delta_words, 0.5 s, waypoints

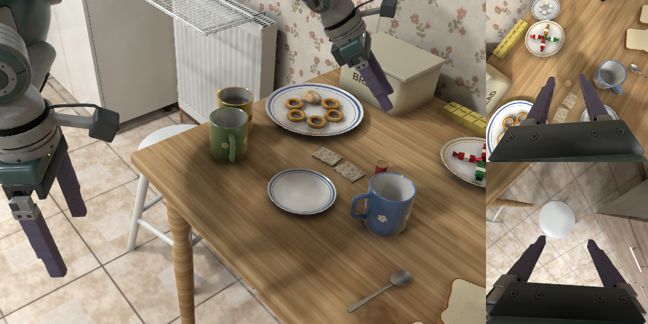R -197 444 413, 8 100 3, -1 3 -100, 80. L 275 494 819, 58 80 -14, -24 0 -97, 46. Camera 1438, 1 62 78, 100 -2 0

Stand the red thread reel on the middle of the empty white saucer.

R down 60 L down 61
